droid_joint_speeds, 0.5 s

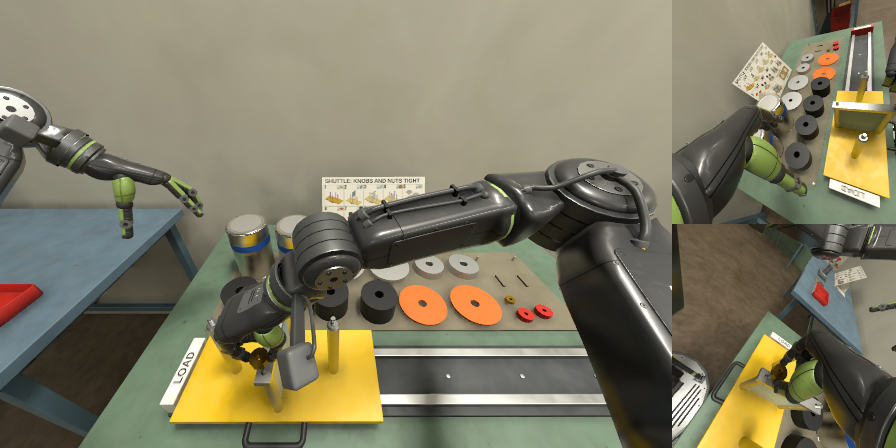R joints 109 14 -92 119 96 -47 18, 276 119 266, 1 1 -100, -1 100 1, 12, tips 15 28 124, 15 65 125, 6 45 63, -10 43 56, -22 42 51. L joints 85 59 -46 76 108 -101 -20, 474 336 374, -19 -15 -97, -64 77 0, 96, tips 15 12 123, 21 -106 124, 4 -106 125, -13 -107 122, -28 -104 102. Torso joints 396. Base. Head 0 34. Camera 111 3 617, 82 0 -57, 0 -100 0

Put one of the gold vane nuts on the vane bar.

[-0.08, 0.00, -0.06, 0.00, -0.08, 0.06, 0.00, 1.00, 0.000, 0.000, 0.000, 0.000, 0.000, 0.000, 0.000, 0.000, 0.000, 0.000, 0.000, 0.000, 0.000, 0.000, 0.000, 0.00, 0.00, 0.00, 0.00, 0.00, 0.00, 0.00, 0.00, 0.000, 0.000, 0.000, 0.000, 0.000, 0.000, 0.000, 0.000, 0.000, 0.000, 0.000, 0.000, 0.000, 0.000, 0.000, 0.000, 0.000, 0.000, 0.000, 0.00, 0.00]
